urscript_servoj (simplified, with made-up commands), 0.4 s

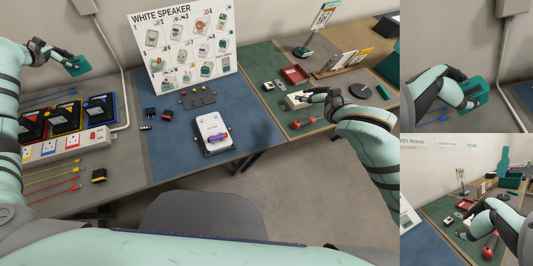R joints 8 52 -2 132 42 -77 127, 494 -299 162, 59 53 -61, 67 -74 0, 17, tips 13 19 104, 13 60 105, 5 36 62. L joints 38 57 5 62 81 -68 49, 622 539 146, 34 -46 -82, -81 -59 0, 42, tips 13 -12 104, 17 -67 105, 3 -67 105. Torso joints 234. Base. Head 4 54. Camera 133 6 539, 47 4 -88, 7 -100 -1
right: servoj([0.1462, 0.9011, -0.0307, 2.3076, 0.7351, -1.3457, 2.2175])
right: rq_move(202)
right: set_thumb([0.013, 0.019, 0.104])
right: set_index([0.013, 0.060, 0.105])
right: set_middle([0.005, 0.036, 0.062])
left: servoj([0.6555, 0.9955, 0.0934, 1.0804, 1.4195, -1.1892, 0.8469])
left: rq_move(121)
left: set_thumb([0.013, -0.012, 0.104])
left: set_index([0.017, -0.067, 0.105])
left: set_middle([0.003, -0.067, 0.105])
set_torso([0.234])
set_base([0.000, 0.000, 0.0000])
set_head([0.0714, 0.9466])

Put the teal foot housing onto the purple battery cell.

right: servoj([0.1430, 0.9024, -0.0280, 2.3082, 0.7357, -1.3424, 2.2162])
right: rq_move(201)
left: servoj([0.6543, 0.9983, 0.0941, 1.0883, 1.4221, -1.1935, 0.8540])
left: rq_move(169)
left: set_thumb([0.015, -0.037, 0.098])
left: set_index([0.017, -0.051, 0.102])
left: set_middle([0.003, -0.057, 0.103])
set_base([-0.001, -0.002, 0.0033])
